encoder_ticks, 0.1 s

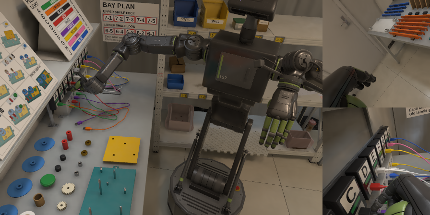R joints 59 81 -84 76 -145 93 3, 319 -759 133, 26 -74 -62, -93 -36 4, 0, tips 14 41 123, 16 57 125, 6 45 64, -10 41 57, -22 42 52. L joints 103 48 -70 115 76 -98 63, 458 181 373, 0 0 -100, -100 0 0, 96, tips 15 12 123, 21 -106 124, 4 -106 125, -13 -107 122, -28 -104 102. Torso joints 457. Base. Camera 1153 124 889, -73 -32 -60, -44 90 6
2724,2967,1088,2917,394,3110,2082,0,14,41,123,16,57,125,6,45,64,-10,41,57,-22,42,52,3218,2600,1248,3361,2915,936,2768,96,15,12,123,21,-106,124,4,-106,125,-13,-107,122,-28,-104,102,457,0,0,2048

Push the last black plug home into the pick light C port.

2721,2973,1088,2921,387,3098,2086,0,17,51,119,19,42,119,6,45,66,-10,41,60,-22,42,53,3218,2597,1247,3359,2915,936,2768,96,15,12,123,21,-106,124,4,-106,125,-13,-107,122,-28,-104,102,457,0,0,2048
